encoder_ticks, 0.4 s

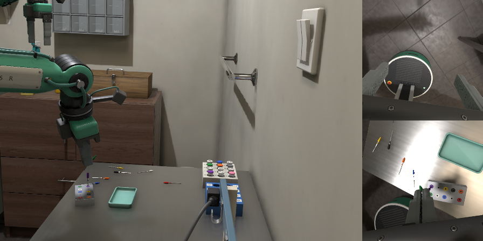R joints 89 105 -95 100 102 -69 6, 411 -656 81, 27 19 -94, -20 -95 -25, 1. L joints 103 6 -78 78 -80 106 -105, 573 -71 306, 0 0 -100, 0 -100 0, 110. Torso joints 581. Camera -43 -1442 392, 67 71 -23, 73 -68 4
3055,3241,968,3184,3214,1264,2111,1,3217,2112,1165,2934,1137,3251,853,110,581

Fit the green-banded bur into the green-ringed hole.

3093,3422,861,3351,3112,1604,1959,0,3218,2110,1165,2930,1137,3251,851,110,579
